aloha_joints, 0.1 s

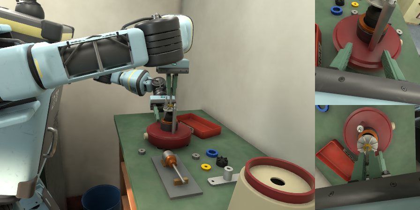R joints 117 4 -91 74 -78 93 -14, 481 37 197, 0 0 -100, -100 8 0, 7. L joints 74 45 -72 88 -50 57 -76, 488 106 66, -8 -89 -45, -100 8 0, 60. Torso joints 489. Base. Camera 221 -726 399, 25 92 -30, 97 -25 3
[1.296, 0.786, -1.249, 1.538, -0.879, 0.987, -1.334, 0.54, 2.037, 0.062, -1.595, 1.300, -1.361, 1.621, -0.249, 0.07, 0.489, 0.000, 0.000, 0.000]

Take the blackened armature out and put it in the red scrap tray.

[1.293, 0.786, -1.258, 1.540, -0.899, 0.977, -1.340, 0.54, 2.074, 0.053, -1.569, 1.270, -1.337, 1.660, -0.263, 0.00, 0.489, 0.000, 0.000, 0.000]
